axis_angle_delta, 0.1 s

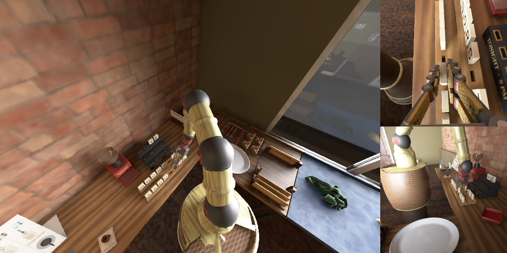R 452 -18 94, -12 59 -79, 98 21 1, 13. Base. Camera 42 142 1045, 52 -39 -76, -60 -80 0

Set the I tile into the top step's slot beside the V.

position: 0.7 0.3 4.5; rotation: 0.09 0.08 0.99 0.5; gripper: 0.0
base: 0.0 0.0 0.0
